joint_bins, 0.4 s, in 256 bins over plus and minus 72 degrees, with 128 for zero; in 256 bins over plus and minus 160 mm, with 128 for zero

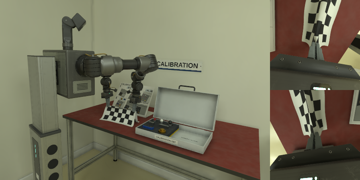R joints 95 18 -119 94 -55 5 61, 533 -126 115, 0 12 -99, 97 26 3, 4. L joints 96 19 -120 112 -57 -8 104, 465 129 115, 6 -9 -99, -96 -26 -3, 2. Torso joints 801. Base. Camera -487 -1126 553, 70 69 -19, 70 -71 3

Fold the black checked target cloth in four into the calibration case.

134 115 126 94 131 148 89 13 137 125 133 131 116 127 161 0 128 128 128 128
